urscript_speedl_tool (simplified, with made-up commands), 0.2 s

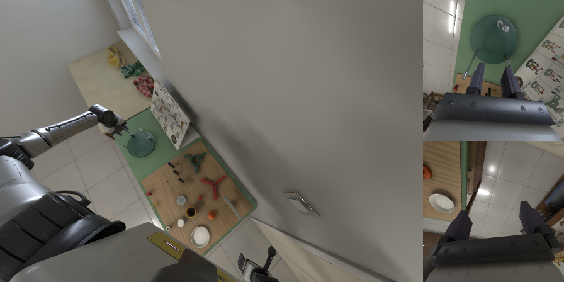R 172 758 -269, 0 100 0, 89 0 -46, 94. L -514 728 363, -5 100 4, 63 0 78, 35. Base. Head 27 68. Camera 960, 0 93 38, 100 0 0

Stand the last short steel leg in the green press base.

right: speedl(in_tool([0.000, 0.000, 0.000, 0.00, 0.00, 0.00]), a=5)
right: rq_move(0)
left: speedl(in_tool([-0.217, -0.093, -0.011, 0.01, -0.18, -0.15]), a=5)
left: rq_move(156)
set_base([0.000, 0.000, 0.00])
set_head([0.00, 0.00])
